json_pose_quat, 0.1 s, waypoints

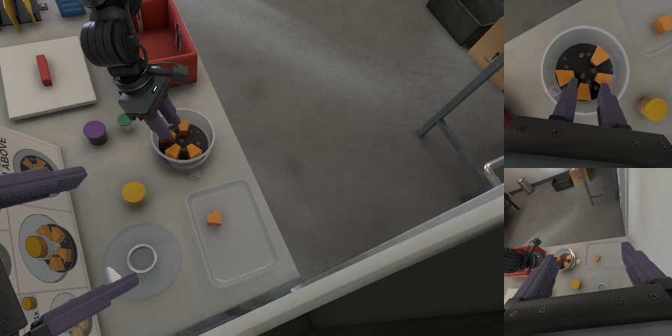R 374 106 1193, -22 81 -55, 97 15 -17, 94. L 92 242 884, 26 31 -91, 77 -64 0, 31. Camera 485 156 1497, -36 31 -88, 39 91 16
{"right": {"position": [0.374, 0.106, 1.193], "rotation": [0.406, -0.600, -0.642, -0.250], "gripper": 0.094}, "left": {"position": [0.092, 0.242, 0.884], "rotation": [0.088, -0.886, -0.413, -0.190], "gripper": 0.031}}

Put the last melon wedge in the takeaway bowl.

{"right": {"position": [0.375, 0.106, 1.193]}, "left": {"position": [0.115, 0.245, 0.899], "rotation": [0.065, -0.928, -0.302, -0.209], "gripper": 0.038}}
